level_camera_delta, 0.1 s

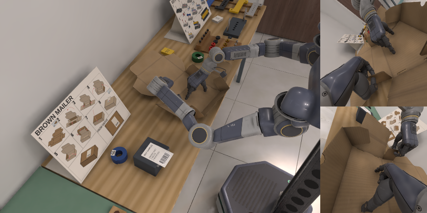R 171 1050 1046, -1 100 0, -88 -1 -48, 74, tips 16 -15 121, 16 104 124, 6 43 74, -10 40 66, -22 39 59. L 6 997 998, -17 95 24, -49 13 -86, 0, tips 15 -37 106, 20 -50 108, 6 -45 63, -10 -42 56, -22 -41 51. Base. Camera 1063, -1 74 67, 100 2 0

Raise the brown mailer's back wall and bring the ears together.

R505521500500500498485t502507501i502487503m500500500r500500500l500500500 L518501488502500503500t504486491i503513490m500500500r500500501l500500500 B500500500
